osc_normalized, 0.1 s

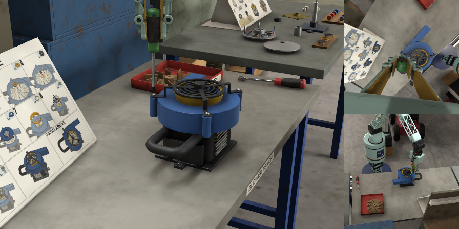R 829 -50 314, 0 0 -100, -100 -7 0, 30. Base. Camera 817 1107 603, -3 -92 -40, -100 3 0

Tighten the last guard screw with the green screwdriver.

[0.000, 0.000, 0.005, 0.004, -0.013, 0.247, 1.00, 0.000, 0.000, 0.000]
